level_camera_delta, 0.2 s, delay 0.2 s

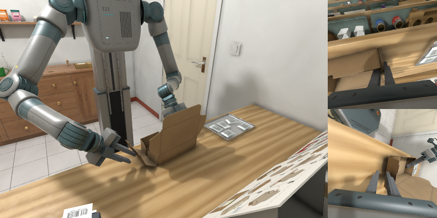R -129 513 574, 56 71 43, 57 -71 42, 24. L 127 536 772, 43 73 -53, 82 -8 56, 11. Base. Camera 567, 1 45 89, 100 -2 0

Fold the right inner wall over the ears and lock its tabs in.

R537497528487515491540 L500500500500500500499 B500500500
